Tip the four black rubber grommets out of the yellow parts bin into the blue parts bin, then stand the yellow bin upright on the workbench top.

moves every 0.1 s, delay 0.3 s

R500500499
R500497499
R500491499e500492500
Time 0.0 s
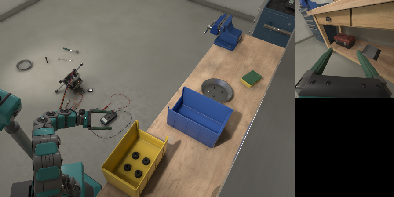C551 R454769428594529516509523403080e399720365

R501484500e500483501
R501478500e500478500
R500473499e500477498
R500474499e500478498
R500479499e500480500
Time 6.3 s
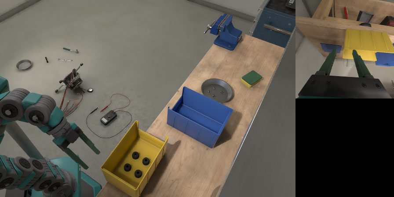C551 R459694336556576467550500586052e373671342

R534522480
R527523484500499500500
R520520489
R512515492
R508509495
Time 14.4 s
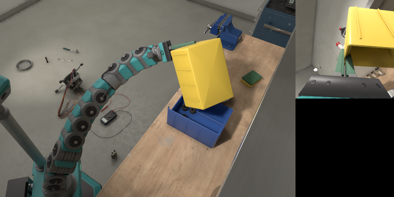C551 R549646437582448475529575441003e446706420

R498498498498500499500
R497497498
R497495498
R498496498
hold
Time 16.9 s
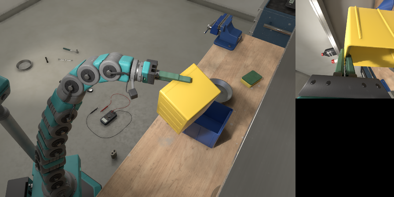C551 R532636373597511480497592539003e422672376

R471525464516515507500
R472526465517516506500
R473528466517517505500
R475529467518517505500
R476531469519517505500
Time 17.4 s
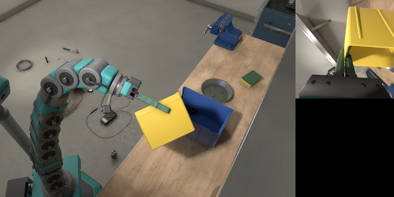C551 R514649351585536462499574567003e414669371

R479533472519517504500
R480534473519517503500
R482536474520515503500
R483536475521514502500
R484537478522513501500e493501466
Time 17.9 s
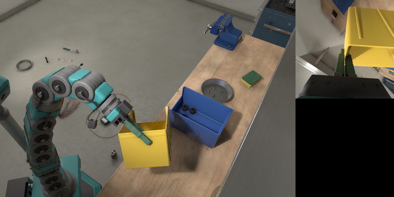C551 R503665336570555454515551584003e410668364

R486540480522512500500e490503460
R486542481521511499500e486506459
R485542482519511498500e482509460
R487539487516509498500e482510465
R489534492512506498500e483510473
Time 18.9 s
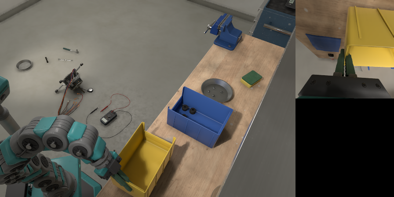C551 R490706318556577470549498587003e395676332

R499500500501500500500
hold
hold
R500500500501500500540
R501500500501500500540
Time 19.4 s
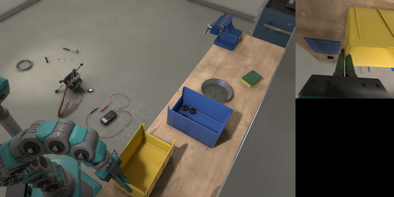C551 R489709318555578471549497587003e395676331

R500500500501500499540
R500500500501500499540
R500500500501500500540
R501500500501500500533
hold
hold
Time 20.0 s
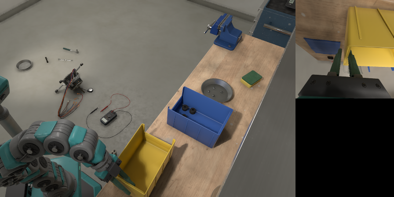C551 R489709318555578472549496587028e395676331

hold
hold
R499498500
R495493503
R490486506
R482479510
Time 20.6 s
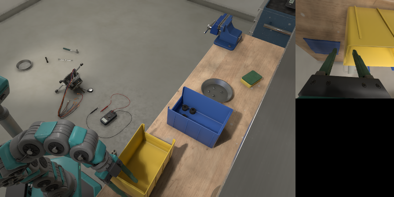C551 R490709318555579472549496587052e395676331

R476475513
R472475516
R469480518
R468485520
R468489519
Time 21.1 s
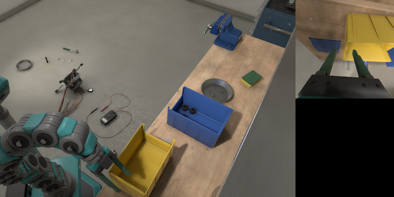C551 R480699323556578472549496587052e388672336

R473493516e480497513
R482496512e485498514
R492499506e493499509
R498500501
hold
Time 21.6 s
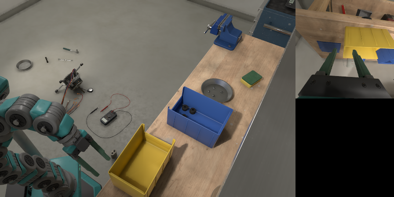C551 R464692333556578472550496587052e375670342

hold
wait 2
R502501500
R503502500
hold
R501500500
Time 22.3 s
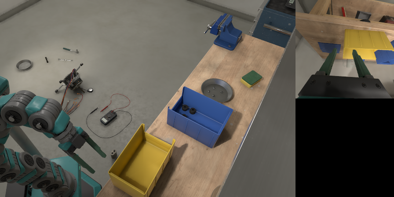C551 R462692334555578472549496587052e375670343

hold
hold
hold
hold
hold
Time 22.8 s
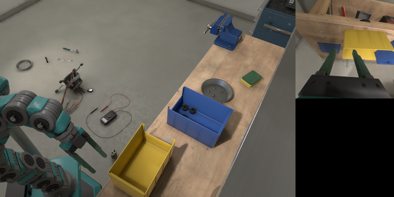C551 R463692334555578472550496587052e375670343

hold
hold
hold
hold
hold
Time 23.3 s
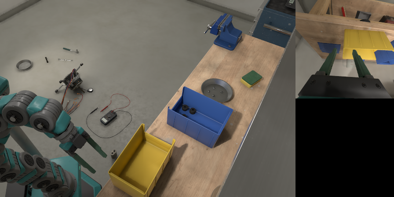C551 R463692334555578472550496587052e375670343

done
